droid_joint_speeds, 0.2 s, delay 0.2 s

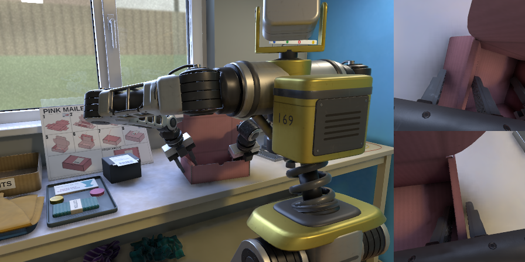R joints 86 26 -121 112 37 -76 104, 453 -122 22, 56 -16 -81, -5 -99 16, 23. L joints 80 42 -102 97 87 -45 52, 475 94 43, 17 -44 -88, -8 -90 43, 45. Torso joints 350. Base. Camera -527 468 420, 90 -37 -22, -39 -92 -2

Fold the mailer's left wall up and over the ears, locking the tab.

[0.00, 0.00, 0.00, 0.00, 0.00, 0.00, 0.00, 0.79, 0.18, -0.45, -0.24, -0.03, -0.49, -0.66, 0.55, 0.77, 0.000, 0.000, 0.000, 0.00]
